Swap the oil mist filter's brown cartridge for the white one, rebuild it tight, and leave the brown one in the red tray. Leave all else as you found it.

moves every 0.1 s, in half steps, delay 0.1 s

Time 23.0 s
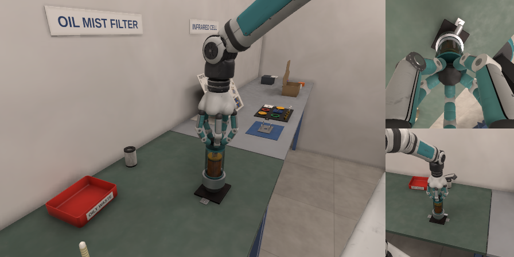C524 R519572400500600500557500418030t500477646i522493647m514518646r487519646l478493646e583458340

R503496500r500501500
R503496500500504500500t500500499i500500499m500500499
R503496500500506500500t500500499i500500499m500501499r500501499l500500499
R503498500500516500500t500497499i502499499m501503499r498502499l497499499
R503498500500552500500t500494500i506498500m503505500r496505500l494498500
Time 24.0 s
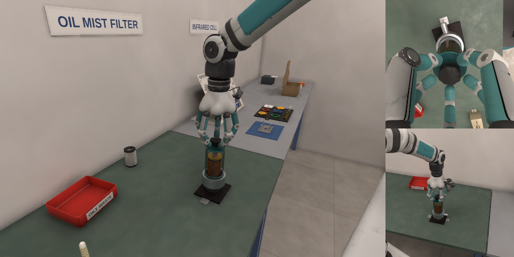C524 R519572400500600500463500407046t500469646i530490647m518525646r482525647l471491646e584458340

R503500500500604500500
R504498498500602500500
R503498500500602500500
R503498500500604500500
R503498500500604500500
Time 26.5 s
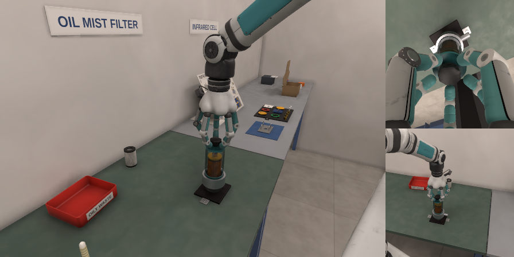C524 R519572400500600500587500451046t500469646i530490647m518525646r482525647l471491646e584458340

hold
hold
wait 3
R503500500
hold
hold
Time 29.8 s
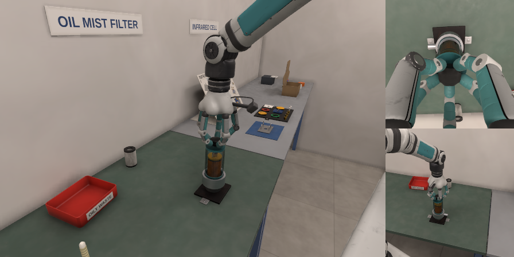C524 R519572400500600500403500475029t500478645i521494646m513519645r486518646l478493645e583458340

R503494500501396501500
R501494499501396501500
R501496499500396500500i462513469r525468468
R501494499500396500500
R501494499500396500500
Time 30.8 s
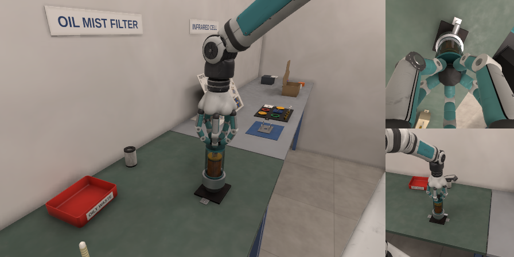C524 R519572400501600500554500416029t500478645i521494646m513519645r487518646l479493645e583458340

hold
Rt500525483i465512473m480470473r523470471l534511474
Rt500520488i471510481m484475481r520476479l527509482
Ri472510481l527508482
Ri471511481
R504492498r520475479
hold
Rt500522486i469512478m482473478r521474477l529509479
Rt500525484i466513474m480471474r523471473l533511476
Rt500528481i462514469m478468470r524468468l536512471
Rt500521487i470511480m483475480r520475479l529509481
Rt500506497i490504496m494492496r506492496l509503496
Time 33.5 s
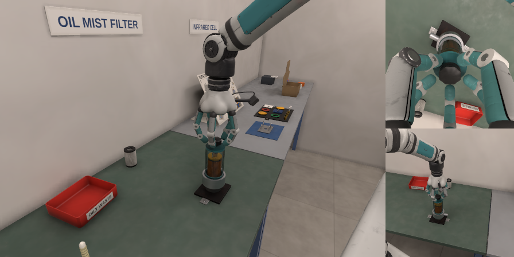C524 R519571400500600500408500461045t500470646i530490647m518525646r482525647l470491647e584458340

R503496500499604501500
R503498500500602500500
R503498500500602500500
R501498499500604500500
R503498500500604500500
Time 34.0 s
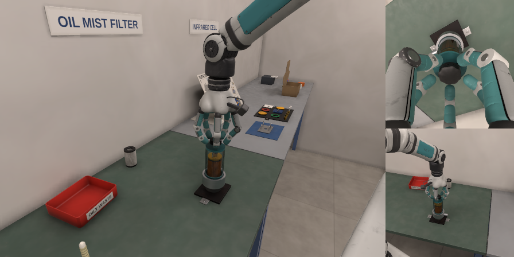C524 R519571400500600500417500556045t500470646i530490647m518525646r482525647l470491647e584458340

R503498500500602500500
R503498500500602500500
R503498500500604500500
R503498500500604500500
R503498500500604500500
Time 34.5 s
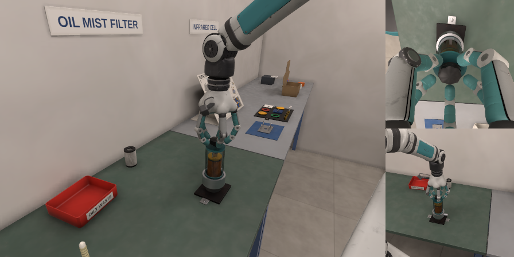C524 R519571400501600500501500600045t500470646i530490647m518525646r482525647l470491647e583458340

R503498500501602501500
R503498500501602501500
R503498500500604500500
R503498500500604500500
R503498500500602500500
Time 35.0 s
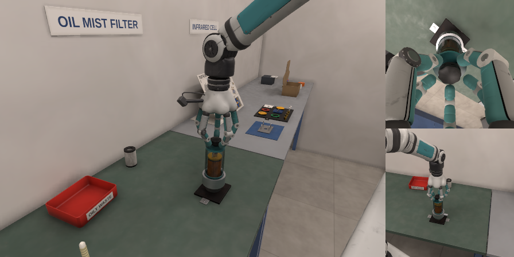C524 R519571400500600500584500554045t500470646i530490647m518525646r482525647l470491647e583458340

R504498498501602501500
R503498500501604501500
R503498500500604500500
R503498500500602500500
R503498500500572500500
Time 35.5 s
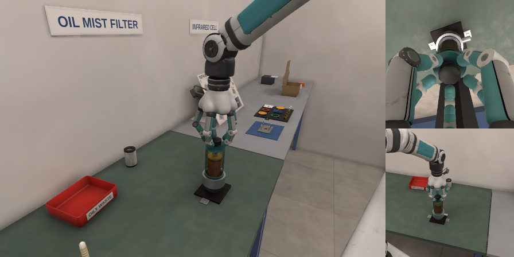C524 R519571400500600500592500460045t500470646i530490647m518525646r482525647l470491647e584458340

hold
R503498500500506500500
hold
hold
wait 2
R503500500
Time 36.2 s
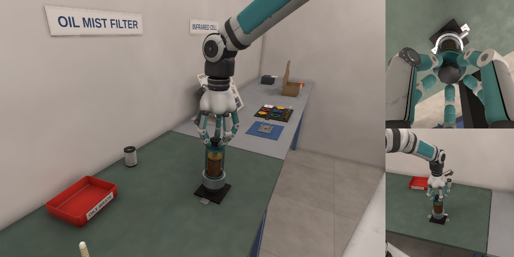C524 R519571400501600500585500448045t500470646i530490647m518525646r482525647l470491647e584458340

R503502500
hold
hold
R503498500500498503500r500499500l501500500
Rt500503500i496501500m498497500r502496500l504501500
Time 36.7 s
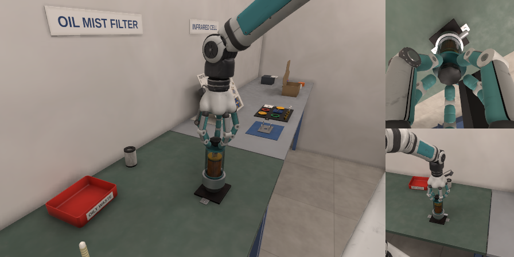C524 R519572400500600500586500449045t500470646i530490647m518525646r482525647l471491647e584458340

R503498500500494500500t500507500m498496500r503496500l505502500
R501500499500484500500t500504500i495502500m497496500r503496500l505502500
R501500499500452500500t500504500i495502500m497496500r503496500l505502500
R503498500500416500500t500504501i495502500m497496500r503496500l505501500
R503498500500400500500t500503498i494502497m497495497r504495497l507502497
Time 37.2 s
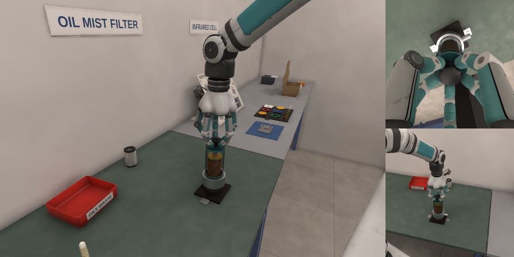C524 R519572400500600500599500483034t500476647i524493647m514521647r485520647l477493647e583458340

R503498500500396500500t500515491i477507486m487480486r515481486l523508486
R503498500500396500500t500525483i465510474m479470474r522471473l535512473
R501496501500396500500t500527483i463511472m478469472r523469471l537512471
R501494501500396500500t500528481i461512468m477466468r525468467l539512467
R501494501499398501500r526468467
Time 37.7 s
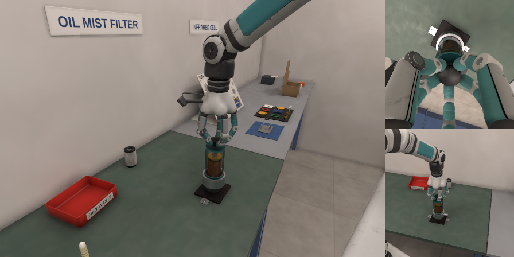C524 R519572400501600500568500573029t500478645i522493645m512519645r486517645l479494646e583458340

R501494501500398503500l539512467
R501494501501396501500t500528481l539512466
R501494501500396500500
R501494501500396500500
R501494501501396501500
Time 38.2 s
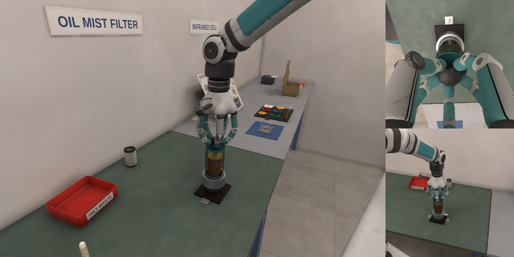C524 R519572400500600500476500597029t500478645i522493645m512519645r486517645l479494645e583458340

R500494500501396501500
R500494500500398500500
R501494499500398500500
R501494499500396500500
R501494499500396500500
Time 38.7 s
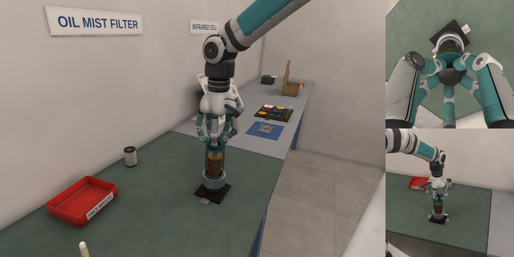C524 R519572400500600500406500534029t500478645i522493645m512519645r486517645l479494645e583458340

R501494499500396500500
R501494499500396503500i461513468m479465468r527469467l539512467
R501494499500396503500
R501494499500396500500
R501494499500396500500
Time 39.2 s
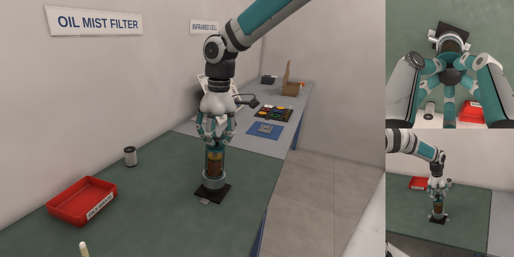C524 R519572400500600500420500439029t500478645i522492645m513519645r487518645l479494645e583458340

R501494499500398500500
R504494498500398500500
R504494498500396500500
R504494498499396501500
R503494500499396501500
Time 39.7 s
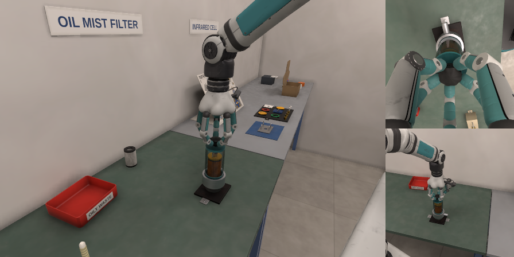C524 R519572400500600500507500400029t500478645i522492645m513519645r487518645l479494645e583458340

R503494500500398500500i461514467l539511467
R503494500501424501500
R503494500499466501500
Rt500526483i464514471m479468471r524471471l536509471
R503494500500500500500t500521488i470512479m484473479r521476479l530507479
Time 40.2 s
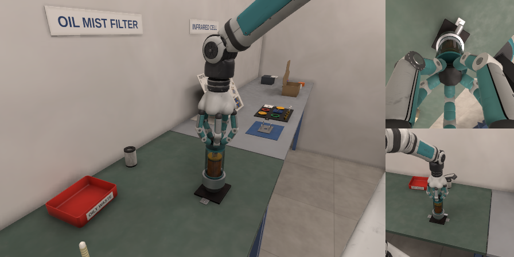C524 R519572400500600500557500418029t500478645i522493645m513519645r487518645l479494645e583458340

Rt500520488i471512479m484473480r520477480l529507480
hold
Ri471512479
R504494501
R504492501
Rt500521487i469512477m482472478r521475478l531507478
Rt500524485i465513473m480469474r523472474l535509474
Rt500527482i462514469m478466469r525470470l538510470
Rt500528480i461515466m477465466r526469467l539510467
Rt500521487i470512478m483473479r520476479l530508479
Rt500506497i490504495m494491495r506492495l510502495
R504490501500502500500t500499500i500500501m500500501r500500501l499500500
Ri501500500m501500500r500501500
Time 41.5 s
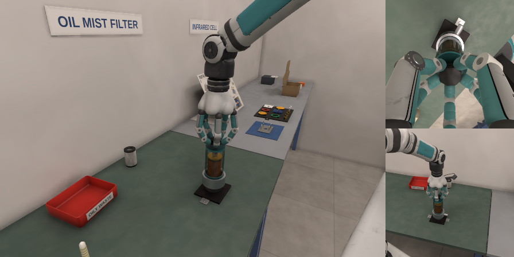C524 R519572400500600500557500418031t500477645i523492646m514519646r486518646l478494646e584458340

R503494500500504500500t500500499m500500499r500500499
R503496500500506500500t500500499i500500499m500500499r500500499l501500499
R503498500500518500500t500497500i503499499m501502499r499501499l499499499
R503498500500554500500t500496500i504499499m502503499r499502499l498499499
R503498500500586500500t500498500i503499500l498499499
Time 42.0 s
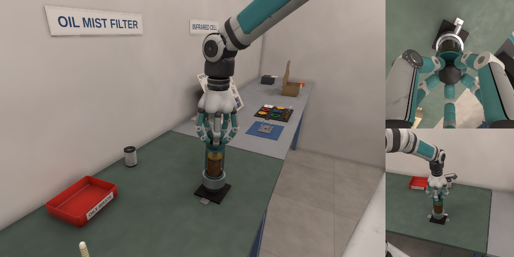C524 R519571400500600500546500411037t500474645i525492646m516521646r485521646l476493646e584458340

R503498500500600500500m501502500r499502500l497499500
R503498500500602500500t500499501i502500501m501501501r498503501l497498501
R504498498500604500500t500498501m501501501l497498501
R504498498500604500500t500498501m501501501
R503498500500602500500t500498501
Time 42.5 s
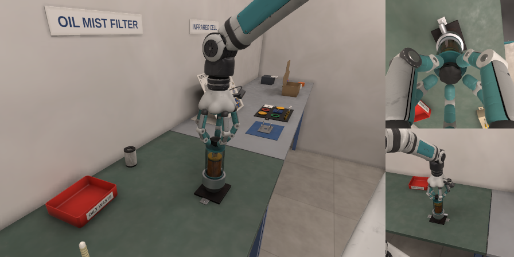C524 R519571400500600500453500411043t500471646i528491646m518524646r483524646l472491646e584458340

R503498500500602500500
R503500500500604500500
R503498500500604500500i501499500
R503498500500604500500
R503498500501602501500
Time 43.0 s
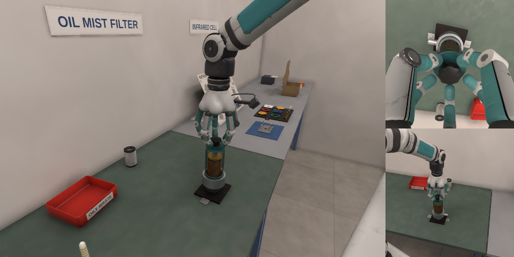C524 R519571400500600500400500490045t500470646i529491646m518525646r482524646l471491646e584458340

R503498500500602500500
R503498500500604500500
R503498500500604500500
R503498500500602500500
R503498500500602500500
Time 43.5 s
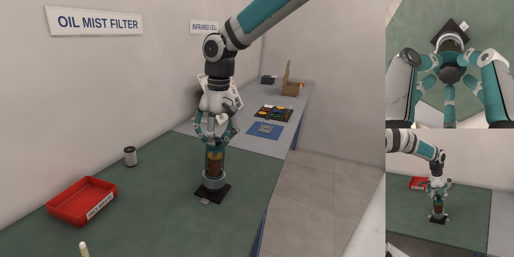C524 R519571400500600500437500578045t500470646i530490646m518525646r482524646l471491646e584458340

R503498500500604500500
R503498500501604501500
R503498500501602501500
R503498500500602500500
R503498500499604501500
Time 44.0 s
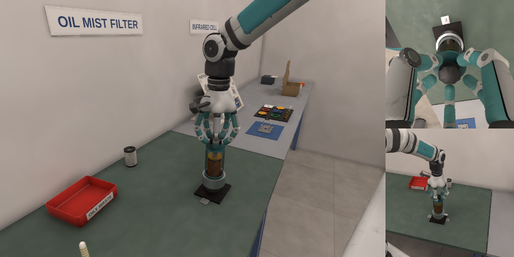C524 R519571400500600500530500595045t500470646i530490646m518525646r482524646l471491646e584458340

R503498500500604500500
R503498500500602500500
R503498500500602500500
R503498500500604500500
R503498500501604501500
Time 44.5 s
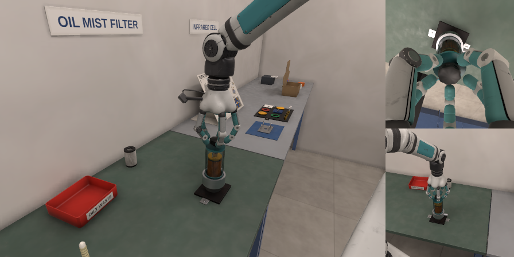C524 R519571400500600500596500527045t500470646i530490646m518525646r482524646l471491646e584458340

R503498500501602501500
R503498500500602500500
R503498500500572500500
R503498500500530500500
hold
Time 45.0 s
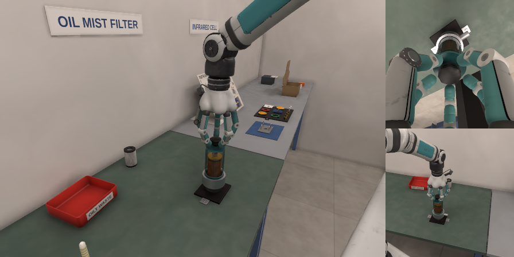C524 R519571400500600500586500449045t500470646i530490646m518525646r482524646l471491646e584458340

hold
hold
hold
R501502499
hold
hold
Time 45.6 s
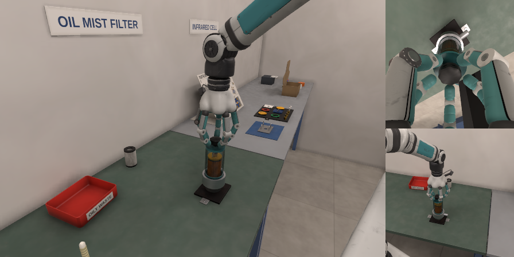C524 R519572400500600500586500448045t500470646i530490646m518525646r482524646l471491646e584458340

hold
Rt500502500i498501500m499499500r501499500l501500500
R504500501500498500500t500505500i495502500m497497500r502497500l504501500
R504500501500494500500i492503500
R504498501500484500500t500505500i496501500m498496500r502497500l504501500
R503498500500452500500t500505500i496501500m498496500r502497500l504501500
R503498500500416500500i497501500m498496500r502497500l504502500
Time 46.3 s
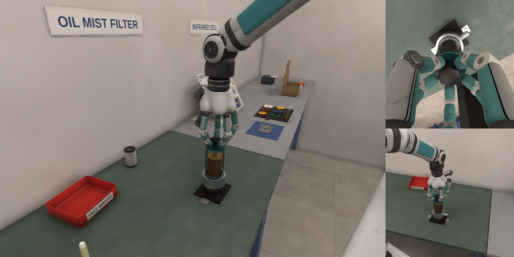C524 R519572400500600500591500458035t500475647i524492646m515521646r484521646l475491646e583458340

R503498500500400500500t500501500i499500500m499499500r501500500l500501500
R504498498499396501500t500511494i485505492m491488492r510488492l514506492
R504498498499396501500t500522487i472509481m483476481r518476481l528510481
R504498498500396500500t500526483i467511475m480472476r520472476l533512476
R506496500500396500500t500527482i466511474m479472475r521471475l534512475
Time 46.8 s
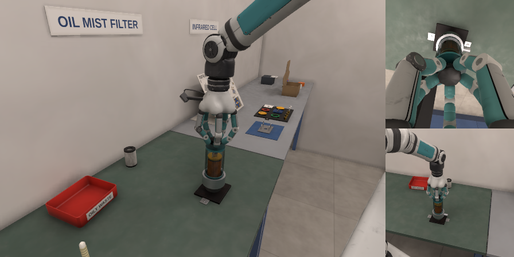C524 R519572400500600500587500550030t500478646i521493645m514518645r486519645l478492645e583458340

R506494500500396500500t500529481i464512471m477470472r522469472l536513472
R506494500500398500500t500529479i463513469m476469469r523467470l537513470
R504494501500398500500
R504494501500396500500t500529480m476469470
R506494503500396500500t500530479i462513468m475468468r523466469l538513469
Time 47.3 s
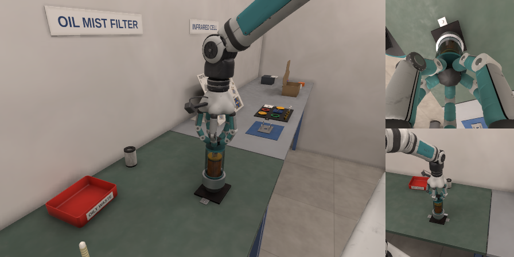C524 R519572399500600500506500600029t500478645i520493645m514518645r487519645l478492645e583458340

R506492503500396500500r523466468l538514468
R506492503500396500500
R503492503499396501500
R503492503499396501500
R503492503501398501500
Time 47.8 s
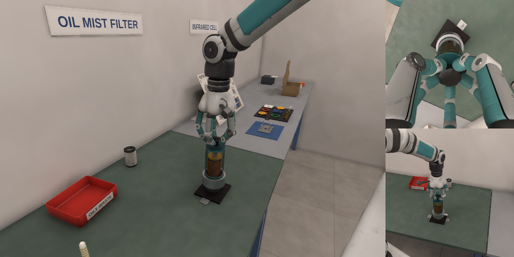C524 R519572399500600499420500560029t500479645i520493645m514518645r487519645l478492645e584458340

R503492503501398501500
R503492503500396500500
R503492503500396500500
R503492503500396500500
R501492501500396500500
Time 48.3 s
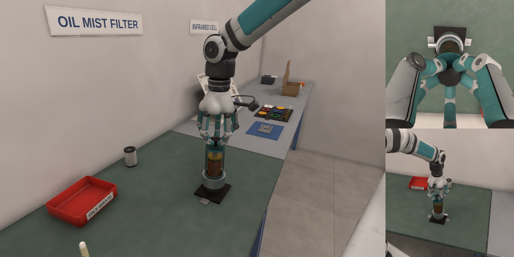C524 R519572400500600500406500466029t500479645i520493645m514518645r487520645l478493645e584458340

R501490501501396501500
R501490501501398501500
R501490501500398500500
R503496500500396500500
R503500500500396500500i463514468r522465468
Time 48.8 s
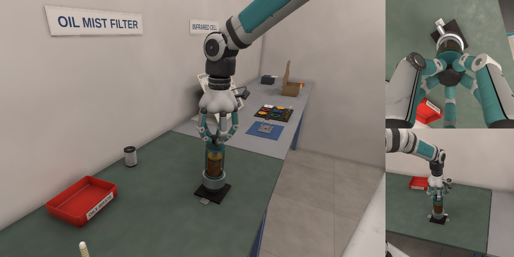C524 R519570400500600500477500403029t500479645i520493645m513518645r487520645l478493645e584458339

R503500500500396500500
R503498500500398500500
R504498498500424500500
R504498498500466500500
hold
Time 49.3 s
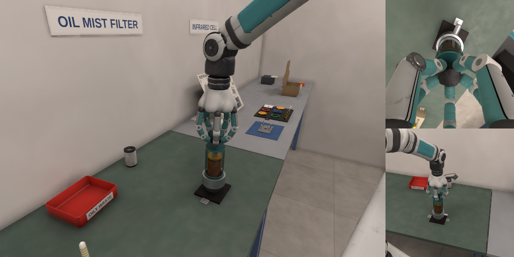C524 R519571400500600500557500418029t500479645i520494645m513518645r486519645l478492645e584458339

Rt500527482i466512473m477470472r521467472l536513472
Rt500522486i472511480m481475479r517472479l530511479
R503486500t500521487i473510481m481476480r517473480l529511480
R503470500
R510464507500502500500
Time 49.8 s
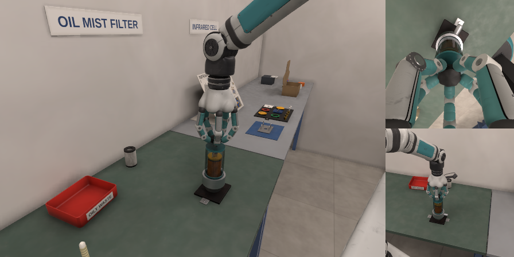C524 R519569400500600500557500418030t500479645i520494645m513519645r485519645l478492645e585457339

R525470520500508500500
R543490536500514500500
R559518551500518500500
R568540556500520500500
R566550555500520500500
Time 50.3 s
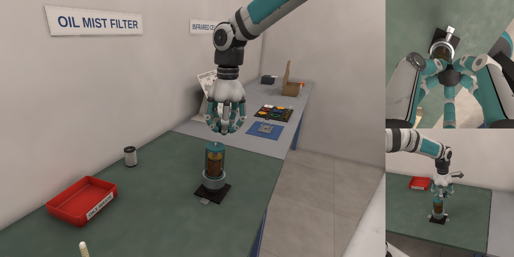C524 R529568409500600500547500412030t500479645i520494645m513519645r485519645l478492645e587458342

R561558552500518500500t500524485i469511477m480472476r520470475l532513476
R558564550500518500500t500527482i466511473m478469472r522467471l536515472
R553570546503516500500t500530479i463512469m476467467r524465466l539516467
R550574540503514500500
R544580535501512499500t500529480m476467468
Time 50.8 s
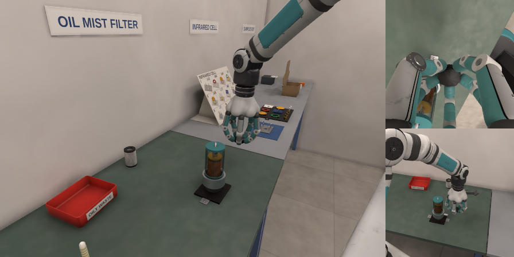C524 R544586423500600500532500405029t500479645i520494645m513519645r486519645l478493645e586463355

R537584531500510500500r523465467
R528588523501508501500
R518588513503506500500
R509572505
R504548501
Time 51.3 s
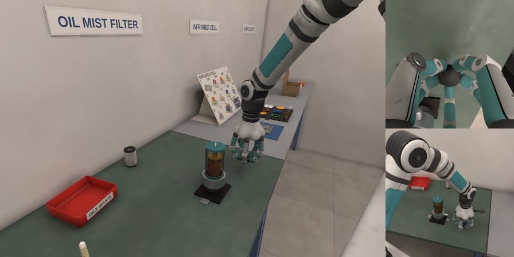C524 R552610430500600500524500403029t500479645i520494645m513518645r486519645l478493645e582473369

R501524499
R501508499t500524485i470511478m479472476r520469474l533514475
Rt500520488i474510483m482476481r517473479l528513480
Rt500522487i472510481m481474479r518471477l530513478
Rt500520488i475509483m482476481r517473480l528512481
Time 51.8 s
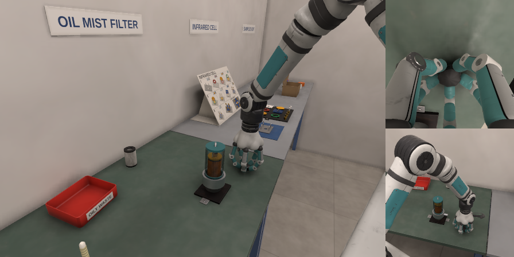C524 R552615430500600500524500403030t500479645i520494645m513519645r486519645l478493645e581474371

Rt500510495i487505493m491488492r509486492l514506492
R501498499500502500500t500500499i499500500m500499500r500499500l501500500
Rt500499500i501500500m500501500r500501500l499500500
R501500499500502500500
R501500499500502500500t500500499i500500499m500500499r500500499
R501500499500502500500t500499500i501500500m500500499r499500500l499500500
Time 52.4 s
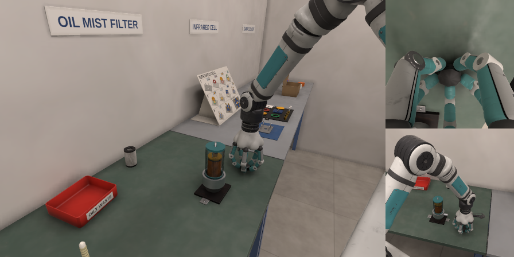C524 R552615430500600500522500403034t500476646i522493645m514521646r485522646l476492646e581474371

R501496499500502500500t500495500i505498500m503504500r497503500l495499500
R501492499500502500500t500489500i511496500m506508500r494508500l490497500
R501474499t500487501i513496501m508511501r492511501l488496501
R501450499501498501500t500487501i513496501m508510501r493511501l488496501
R498424496507500504500t500489501i512496501m508510501r493510501l489496501
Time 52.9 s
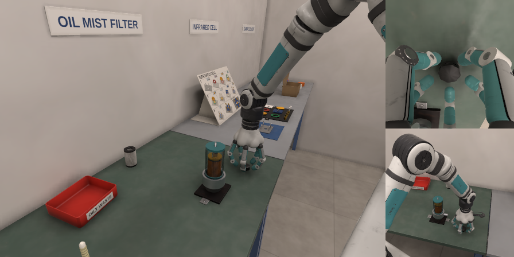C524 R552609430500600500522500402060t500462646i535489646m522531646r477532647l464488646e582471368

R497406492510508507500t500489500i512496500m507509500r494509500l489496500
R489400482515512508500t500489500i512496500m507510500r493509500l489496500
R483402474517512510500t500490500i510497500m506508500r494508500l490497500
R476406464518508513500
R467414456519504515500r498502500
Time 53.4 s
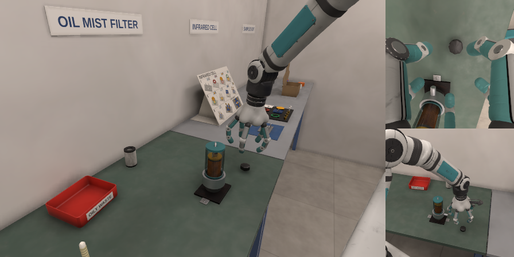C524 R547583425491598515513517402091t500446647i551484646m531543646r468544647l449483647e592458345

R459426447519500515500i502499500
R450436439519498517500
R446448432515496519500
R441462428512492519500
R440480429511492518500
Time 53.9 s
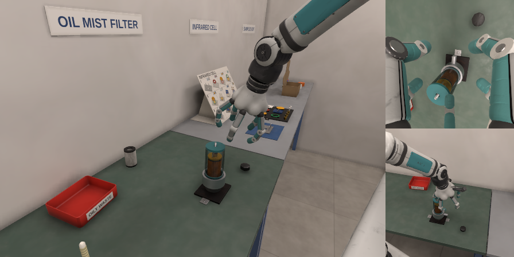C524 R533567408475592531511534407093t500445647i552483646m532544646r468544647l448483647e602453323

R440498432506492517500
R452518451502492513500
R472536480502496507500
R485550502500498503500
R488554511
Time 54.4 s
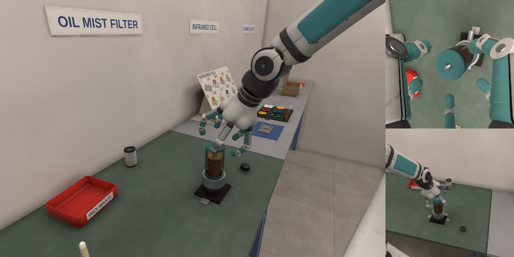C524 R521573397465588533512539409093t500445647i552483646m532544646r468544647l448483647e601453324

R491552510
R493544507
R497528506
R500510503
hold
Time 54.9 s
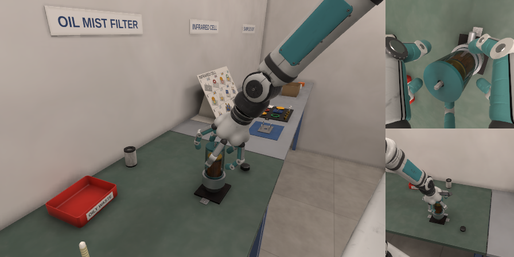C524 R519583399465588533512539409093t500445647i552483646m532544646r468544647l448483647e593454331

hold
Rt500502500i498501500m499498500r502498500l502501500
Rt500506500i495502500m497495500r504496500l505502500
Rt500509500i492503500m495493500r505493500l508503500
Rt500510500i490503500m494491500r506492500l510503500
Rt500511500i489503500m493491500r507491500l511504500
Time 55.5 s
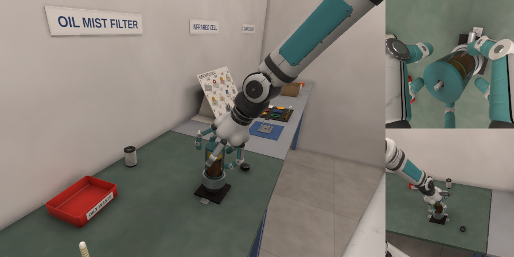C524 R519583399465588533512539409080t500452647i547485646m528539646r471539647l453485647e593454331

Rt500511500i489504500m493491500r507490500l512504500
Rt500502500i495502500m497497500r503496500l505502500
Rt500505498i494502498m496494498r504494498l507502498
Rt500511496i487504495m491487494r508489494l515504494
Rt500517493i480506491m486481490r513482490l522507490
